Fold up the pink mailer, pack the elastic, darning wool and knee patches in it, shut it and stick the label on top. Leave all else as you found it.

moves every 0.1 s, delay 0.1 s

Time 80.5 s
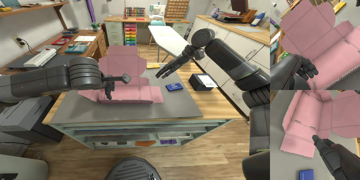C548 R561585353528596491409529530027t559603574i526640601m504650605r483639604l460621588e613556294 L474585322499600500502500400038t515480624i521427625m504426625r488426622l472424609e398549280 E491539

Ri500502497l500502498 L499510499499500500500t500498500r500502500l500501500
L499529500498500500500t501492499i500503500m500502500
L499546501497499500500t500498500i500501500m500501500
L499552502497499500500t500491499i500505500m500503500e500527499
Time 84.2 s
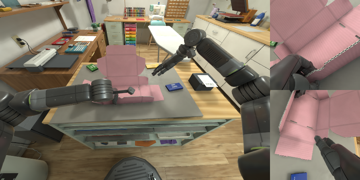C548 R556588362528596491409529528029t556604574i526643597m504654602r482645597l460623585e605556301 L476610324501600491513491401000t516455620i523442624m504441624r488441621l472442610e401563283 E491539

R480513536
R479522524501498499500
R480530509501499499500 Lt506471482i498521490m501510495r500502499l502502499
R488529490e506514496
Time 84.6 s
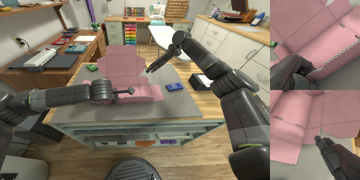C548 R549593375528596492408529525029t556604574i526643597m504654602r482645597l460623585e590556309 L476610324501600491513491401000t516454620i522442624m504441624r488441621l472442610e401562282 E491539

R497520476e523511488
R503505465500502500500 Li503518493r500502500l501501500
R501494459500503500500i502499501
R493488459500503500500i503499502
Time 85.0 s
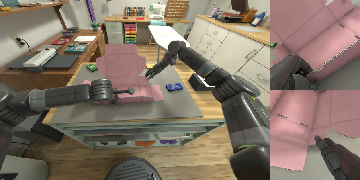C548 R546603369529596492408530526029t556604574i525644596m504654602r482645597l460623585e596561306 L476610324501600491512491401000t516454620i516442624m504441624r488440621l473442609e401563282 E491539

R485486460500503500500 Li502519491r500503499l500502499
R476489463499504500500
R470493466499504500500i502500499 Li500520490
R465499472500503501500i503501499
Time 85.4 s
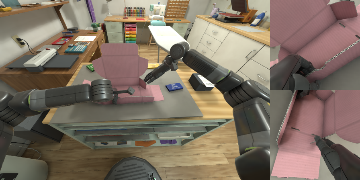C548 R542599354528595491409530530029t556604574i526642599m504654602r482645597l460623585e604561301 L475610324501600491513491401000t518455620i523442624m505441624r488440622l473442609e401563282 E491539

R461502478500503501500e488501508 L500506497i496521490l498501500
R458506484500503500500i500501499m502498502e480501513
R456508490500503500500e475503515
R456511497500503500500i498500499m502499500e470505516
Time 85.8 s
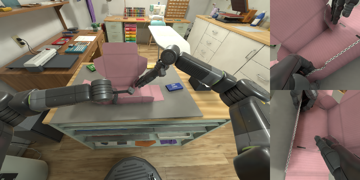C548 R527600345528596490411529535028t556604574i528643597m503652604r482645597l460623585e600561304 L475610324501600491513491401000t518455620i522442624m505441624r487440621l473442609e401563282 E491539

R459510502500503500500m501503496
R473507502m500503496
hold
Rl500500499
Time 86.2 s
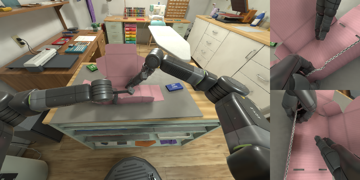C548 R513603344528595489412530538028t556604574i527643597m505652604r482644598l460623585e589563309 L476610324501600491513491401000t518455620i522442624m505441624r487440621l473442609e402563282 E491539

R503496500
R514483498500499500500
R526468496500498500500l500501498
R533459496500498501500r500499501l500502497
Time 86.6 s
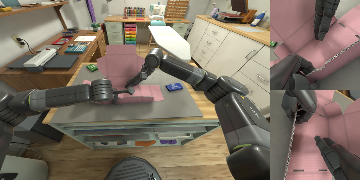C548 R512603344527596489412530538029t556604574i527643596m505653602r482644597l460622587e591563309 L476610324501600491513491401000t518454620i522442624m505441624r487440621l473442609e401563282 E491539

R534460495500497501500r500500501
R536472485500495502500
R539487474501494503500r500501500l499502497 Lm500511495r501502500l500501500
R539502465501493505500
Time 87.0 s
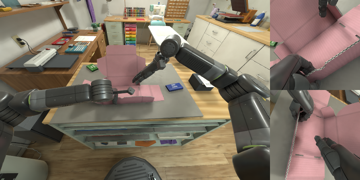C548 R527588341526596491410528534029t556604574i527643596m505653602r482645598l461621588e601557304 L476610324501600491513491401000t518454620i522442624m505441624r487440621l473442609e401563282 E491539

R536509461501494505500e546504459
R528513457501496505500
R521513453501498504500
R507513451501503503500
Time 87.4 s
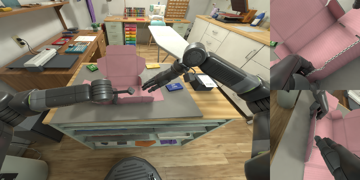C548 R541590327520598495406521527029t556604574i527643596m505653602r482645598l460621588e619559289 L475610324501600491513491401000t518454620i522442624m504441624r488440622l473442609e401563282 E491539

R496513451500507502500
R488520457500509501500
R489528468500508500500
R496532491499504500500
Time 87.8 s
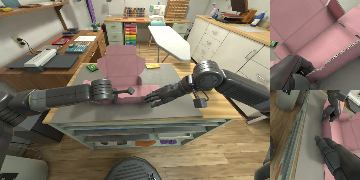C547 R541597309516599495407517534029t556604574i527643596m505653602r482645598l460621588e627559278 L475610324501600491513491401000t518454620i522442624m504441624r488440622l473442609e401563283 E491539

R505529515499498500500
R512518535500492500500
R515507545500487500500l500502497 Lt504470481l499500500
R512500550500484500500l499502498e489502518
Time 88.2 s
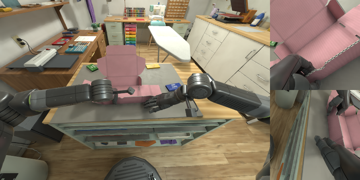C548 R542607310517598494408518534029t556604574i527643596m505653602r482645598l461621588e627563277 L475610324501600491513491401000t518454620i522442624m504441624r488440622l473442609e401563283 E491539

R505498552500483500500r499497502l499502497
R493498550501482500500
R481498546501481500500r498502497l500502498
R468499538501480500500m498501499r499503497l500503496
